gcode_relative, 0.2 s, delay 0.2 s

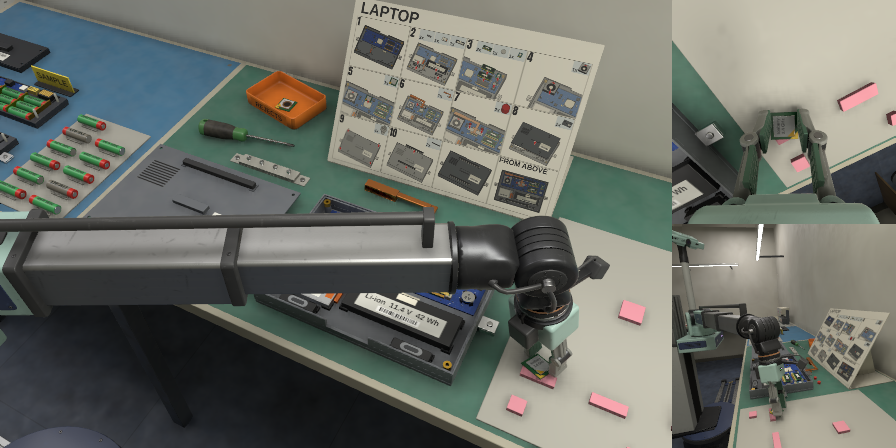R 464 -852 25, 10 -17 -98, -45 -89 11, 31. Base. Camera -59 -847 820, 58 35 -74, 46 -88 -6

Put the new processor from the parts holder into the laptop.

G91 G1 X0.4 Y2.2 Z12.1 A-0.2 B0.7 C2.0 S21.1
